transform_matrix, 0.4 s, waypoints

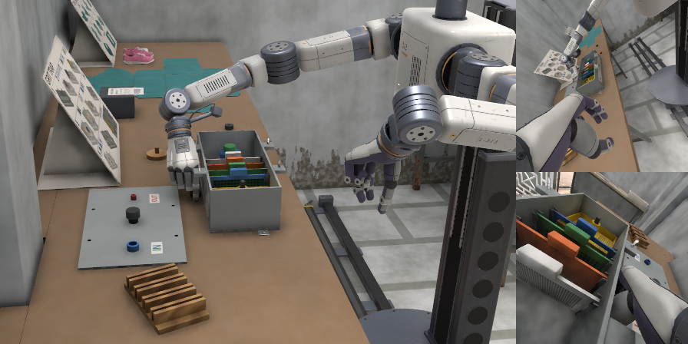R 655 -21 16, -12 0 -99, 1 100 0, 28, tips 15 17 124, 15 76 125, 6 43 74, -10 40 66, -22 40 59. L 380 480 219, 1 0 -100, -26 96 0, 35, tips 15 -22 125, 24 -71 125, 6 -72 126, -10 -40 66, -21 -39 59. Base. Camera 792 1525 752, -17 -90 -40, -98 18 3
right matrix: -0.992 0.006 -0.125 0.655 0.006 1.000 -0.002 -0.021 0.125 -0.003 -0.992 0.016; gripper: 0.028; thumb: 0.015 0.017 0.124; index: 0.015 0.076 0.125; middle: 0.006 0.043 0.074; ring: -0.010 0.040 0.066; little: -0.022 0.040 0.059
left matrix: -0.964 -0.265 0.007 0.380 -0.265 0.964 0.000 0.480 -0.007 -0.002 -1.000 0.219; gripper: 0.035; thumb: 0.015 -0.022 0.125; index: 0.024 -0.071 0.125; middle: 0.006 -0.072 0.126; ring: -0.010 -0.040 0.066; little: -0.021 -0.039 0.059
base: 0.000 0.000 0.000

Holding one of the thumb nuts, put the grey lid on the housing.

right gripper: 0.020; thumb: 0.015 0.022 0.124; index: 0.015 0.071 0.125
left matrix: -0.964 -0.264 0.007 0.380 -0.264 0.964 0.000 0.481 -0.007 -0.002 -1.000 0.220; thumb: 0.015 -0.021 0.125; index: 0.024 -0.072 0.126
